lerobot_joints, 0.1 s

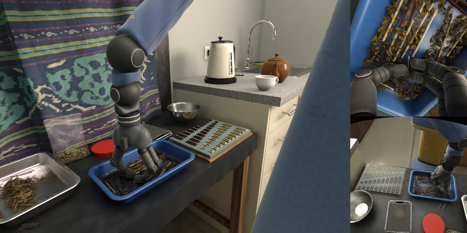R joints 116 -7 -127 112 -45 11 -20, 558 178 10, 0 0 -100, -71 -70 0, 4, tips 0 -14 159, 15 13 160, -15 12 160. Torso joints 567. Base. Camera 49 311 385, 83 -45 -34, -49 -87 -4
{"j1.pos": 116.4, "j2.pos": -6.7, "j3.pos": -126.5, "j4.pos": 112.4, "j5.pos": -44.8, "j6.pos": 10.8, "j7.pos": -20.0, "grip.pos": 3, "thumb_x.pos": 0.0, "thumb_y.pos": -14.1, "thumb_z.pos": 158.6, "index_x.pos": 15.2, "index_y.pos": 12.9, "index_z.pos": 159.8, "middle_x.pos": -15.2, "middle_y.pos": 12.4, "middle_z.pos": 159.7, "t1.pos": 567.1, "forward.pos": 0.0, "left.pos": 0.0, "turn_left.pos": 0.0}

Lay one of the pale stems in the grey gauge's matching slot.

{"j1.pos": 116.0, "j2.pos": -6.8, "j3.pos": -126.7, "j4.pos": 112.4, "j5.pos": -44.8, "j6.pos": 10.3, "j7.pos": -20.0, "grip.pos": 3, "thumb_x.pos": 0.0, "thumb_y.pos": -14.1, "thumb_z.pos": 158.7, "index_x.pos": 15.2, "index_y.pos": 13.4, "index_z.pos": 160.1, "middle_x.pos": -15.2, "middle_y.pos": 12.6, "middle_z.pos": 159.8, "t1.pos": 567.2, "forward.pos": 0.0, "left.pos": 0.0, "turn_left.pos": 0.0}
